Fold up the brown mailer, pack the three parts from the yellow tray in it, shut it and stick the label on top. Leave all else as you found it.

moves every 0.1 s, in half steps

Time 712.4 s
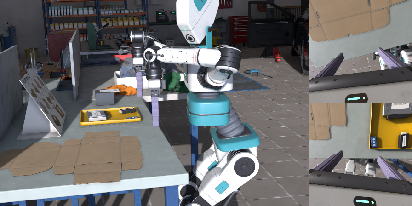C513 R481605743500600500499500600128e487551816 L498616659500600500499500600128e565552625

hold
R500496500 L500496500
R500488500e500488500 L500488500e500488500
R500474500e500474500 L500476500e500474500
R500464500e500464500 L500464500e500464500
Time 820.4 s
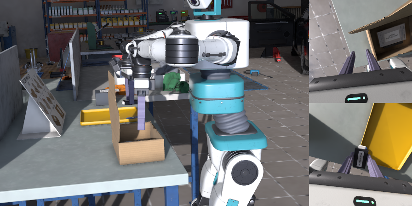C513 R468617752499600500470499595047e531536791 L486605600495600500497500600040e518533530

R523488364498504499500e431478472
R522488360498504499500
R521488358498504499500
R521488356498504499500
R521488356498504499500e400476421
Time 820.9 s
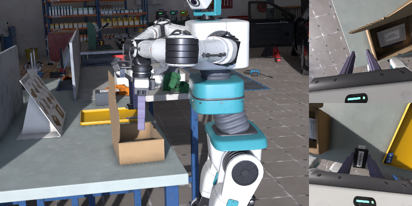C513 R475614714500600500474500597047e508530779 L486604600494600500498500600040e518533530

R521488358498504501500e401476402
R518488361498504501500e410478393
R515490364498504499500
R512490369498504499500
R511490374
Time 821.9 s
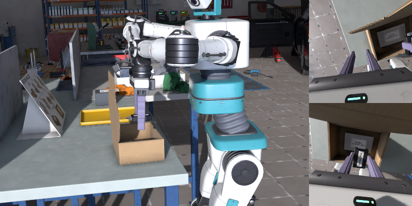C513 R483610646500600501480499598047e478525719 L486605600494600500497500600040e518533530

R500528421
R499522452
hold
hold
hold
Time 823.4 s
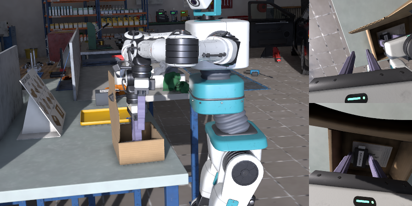C513 R480634635500600500480500598060e477540705 L486605600494600500498500600040e518533530

R500476500
R500450500
R505426503
R510414507e503444516
R503430530
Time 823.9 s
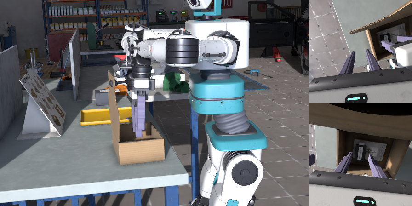C513 R481619636500600500480500598060e478531708 L486605600495600500498500600040e518533530

R492456559500498500500
R486478581
R486492596500498500500
R490500607502496499500
R492502615502496499485e524490605
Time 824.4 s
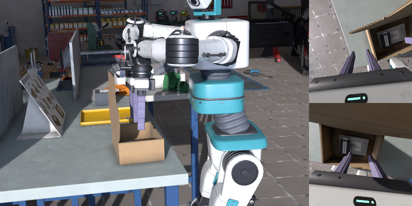C513 R478613655499600499478501598060e479527732 L486605600495600500498500600040e518533530

R491504626502496499500
R491504634500494500500
R493504642502494499500
R495504647502494499500e583506622
R494502650502494499500e598508615
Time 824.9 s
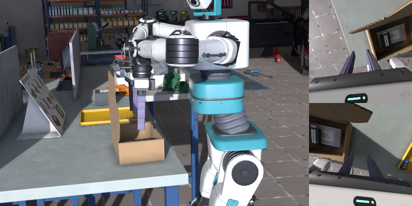C513 R475614696499600499473501596045e495527766 L486605600494600500498500600040e518533530

R494502650502496499500e606512600
R494502645504496499500
R493502640504494499500
R490502630502494499500
R490502622502496499500
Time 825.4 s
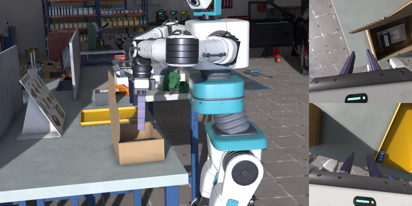C513 R473614731499600499468501595045e524533789 L486605600495600500498500600040e518533530

R491502613504498499500
R488506601504498499500
R486518587
R488528572
R493522542
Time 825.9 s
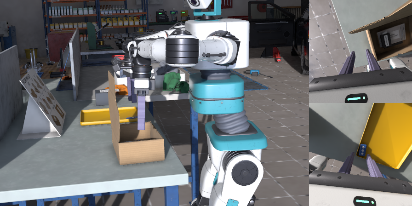C513 R470618760500600499466501594045e536538793 L486605600494600500497500600040e518533530

R498506513
R499500502
hold
R498506501
R495532506500498500500
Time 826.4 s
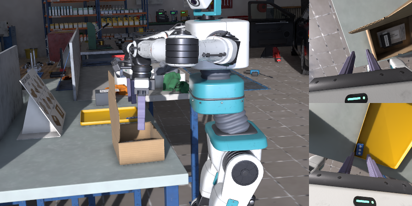C513 R470619762500600500466500594045e537538793 L486605600494600500498500600040e518533530

R491562511e481500493
R491576511500498500500e476500495
R494572508
R499550502
R500524500
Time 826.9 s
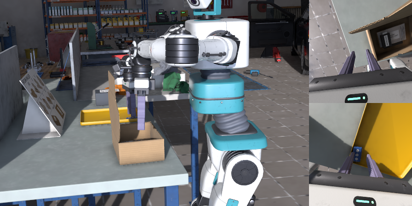C513 R468636764501600500465500594045e531539792 L486605600494600500498500600040e518532530

R500510500
R498506501
R495504506
R493502512
R490502517
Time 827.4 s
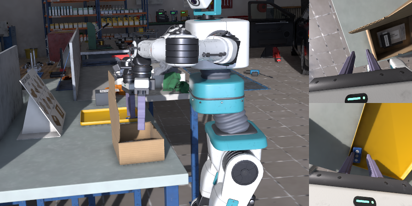C513 R467638765500600500465500594045e530539791 L486605600494600500498500600040e518532530

R489500518
R493494510
R500488500
R506490486
R508494479
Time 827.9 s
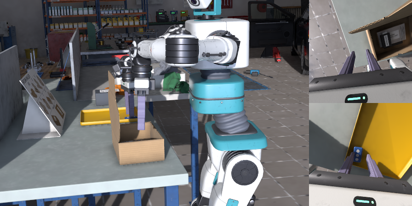C513 R466636766500600500465500594045e530539791 L486605600494600500498500600040e518532530

R504496484
hold
hold
hold
R500510500
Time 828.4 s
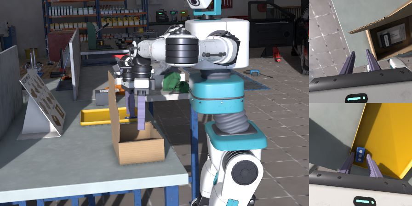C513 R467636764500600500465500594045e530539791 L486605600494600500498500600040e518532530

R500520500
R500522500
R500516500
R500508500
hold
